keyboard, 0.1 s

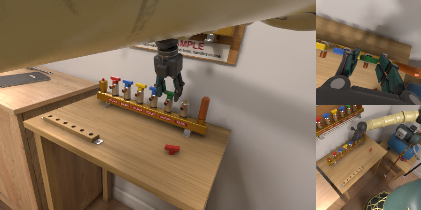R 65 232 653, 17 94 30, 88 0 -47, 55. Camera 1131, 4 40 91, 100 -9 0

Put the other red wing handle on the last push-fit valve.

> z5
